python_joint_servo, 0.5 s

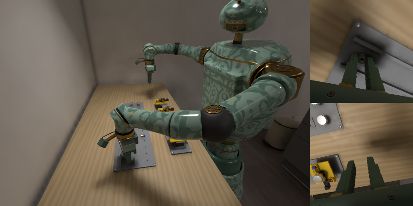R joints 106 75 -94 114 -124 112 3, 430 -374 147, 0 0 -100, 1 -100 0, 22. L joints 89 26 -94 67 113 -94 -96, 599 190 14, 0 0 -100, 26 -97 0, 15. Torso joints 283. Base. Camera 567 620 495, -16 -87 -47, -99 17 1
right.servo_j([1.853, 1.304, -1.637, 1.996, -2.161, 1.953, 0.050])
right.gripper.move(0.022)
left.servo_j([1.560, 0.459, -1.637, 1.164, 1.977, -1.647, -1.669])
left.gripper.move(0.015)
torso.move(0.283)
base.move(0.000, 0.000, 0.000)

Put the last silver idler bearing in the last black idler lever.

right.servo_j([1.857, 1.305, -1.636, 1.998, -2.162, 1.957, 0.048])
left.servo_j([1.704, 0.513, -1.666, 1.304, 2.110, -1.749, -1.529])
left.gripper.move(0.007)
torso.move(0.282)
